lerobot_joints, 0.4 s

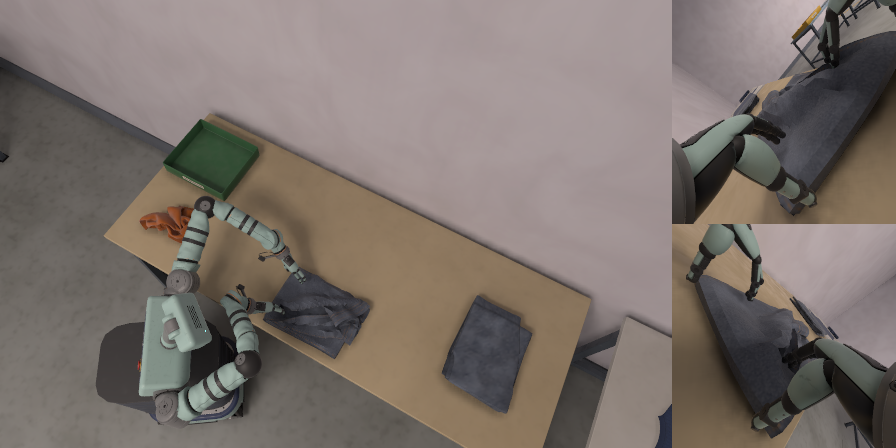R joints 136 12 -93 102 105 -116 167, 463 134 846, 22 -3 -97, 96 -14 22, 76, tips 13 -5 105, 17 82 106, 4 84 105. L joints 118 100 -109 112 138 -30 -29, 564 281 845, 15 -17 -98, -66 72 -22, 76, tips 13 5 105, 18 -84 105, 4 -83 106. Torso joints 92. Base. Camera 641 -414 2741, 6 44 -90, 100 -9 2
{"right_j1.pos": 135.7, "right_j2.pos": 12.4, "right_j3.pos": -92.6, "right_j4.pos": 102.1, "right_j5.pos": 105.4, "right_j6.pos": -115.8, "right_j7.pos": 166.6, "right_grip.pos": 94, "right_thumb_x.pos": 12.6, "right_thumb_y.pos": -5.1, "right_thumb_z.pos": 104.8, "right_index_x.pos": 17.4, "right_index_y.pos": 81.9, "right_index_z.pos": 106.4, "right_middle_x.pos": 3.7, "right_middle_y.pos": 84.2, "right_middle_z.pos": 105.4, "left_j1.pos": 118.5, "left_j2.pos": 100.2, "left_j3.pos": -108.5, "left_j4.pos": 112.2, "left_j5.pos": 137.7, "left_j6.pos": -29.9, "left_j7.pos": -29.2, "left_grip.pos": 95, "left_thumb_x.pos": 12.5, "left_thumb_y.pos": 5.3, "left_thumb_z.pos": 104.7, "left_index_x.pos": 17.6, "left_index_y.pos": -83.5, "left_index_z.pos": 105.5, "left_middle_x.pos": 3.6, "left_middle_y.pos": -83.4, "left_middle_z.pos": 105.5, "t1.pos": 92.3, "forward.pos": 0.0, "left.pos": 0.0, "turn_left.pos": 0.0}

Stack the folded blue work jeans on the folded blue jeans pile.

{"right_j1.pos": 134.8, "right_j2.pos": 11.8, "right_j3.pos": -93.5, "right_j4.pos": 102.1, "right_j5.pos": 104.2, "right_j6.pos": -115.3, "right_j7.pos": 167.2, "right_grip.pos": 93, "right_thumb_x.pos": 12.5, "right_thumb_y.pos": -5.2, "right_thumb_z.pos": 105.3, "right_index_x.pos": 17.7, "right_index_y.pos": 84.5, "right_index_z.pos": 105.4, "right_middle_x.pos": 3.6, "right_middle_y.pos": 84.8, "right_middle_z.pos": 105.4, "left_j1.pos": 116.7, "left_j2.pos": 99.7, "left_j3.pos": -108.5, "left_j4.pos": 112.3, "left_j5.pos": 137.7, "left_j6.pos": -28.0, "left_j7.pos": -31.0, "left_grip.pos": 94, "left_thumb_x.pos": 12.6, "left_thumb_y.pos": 4.8, "left_thumb_z.pos": 104.7, "left_index_x.pos": 17.5, "left_index_y.pos": -82.9, "left_index_z.pos": 105.4, "left_middle_x.pos": 3.4, "left_middle_y.pos": -83.0, "left_middle_z.pos": 105.5, "t1.pos": 92.3, "forward.pos": 0.0, "left.pos": 0.1, "turn_left.pos": 0.0}
